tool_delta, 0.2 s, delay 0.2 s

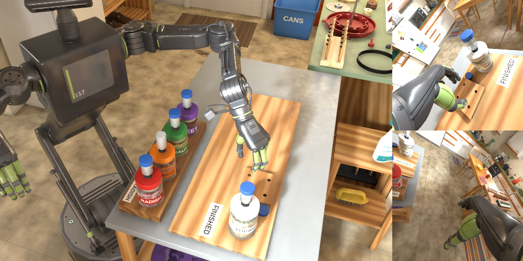R -445 709 609, 0 100 0, 65 0 -76, 96, tips 15 -12 123, 21 106 124, 4 106 125, -13 107 122, -28 104 102. L 154 839 777, 0 100 0, -61 0 80, 49, tips 15 -15 124, 24 -79 125, 7 -79 125, -10 -40 66, -21 -39 60. Base. Camera 991, 0 68 74, 100 0 0

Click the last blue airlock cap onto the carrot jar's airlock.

R500500500 L511423534501500464499t500500500m500500500r500500500l500500500 B500500500
